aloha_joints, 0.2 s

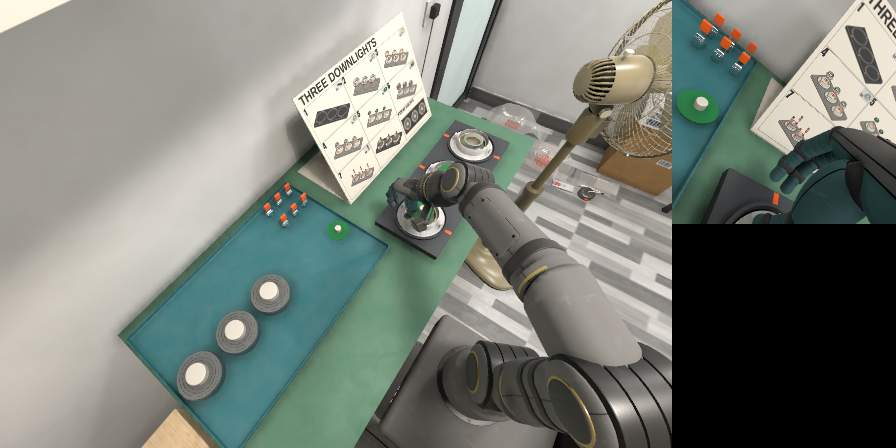R joints 63 -16 20 126 32 38 -43, 372 -193 96, 1 0 -100, 95 -32 1, 28, tips 13 19 104, 20 60 105, 5 59 105. Torso joints 479. Base. Camera 234 185 688, 34 -38 -86, -80 -60 -5
[1.095, -0.277, 0.351, 2.191, 0.557, 0.668, -0.743, 0.35, 0.013, 0.019, 0.104, 0.020, 0.060, 0.105, 0.005, 0.059, 0.105, 0.479, 0.000, 0.000, 0.000]

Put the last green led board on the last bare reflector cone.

[0.998, -0.315, 0.422, 2.211, 0.577, 0.682, -0.728, 0.35, 0.012, 0.018, 0.105, 0.020, 0.060, 0.105, 0.005, 0.059, 0.105, 0.479, 0.000, 0.000, 0.000]
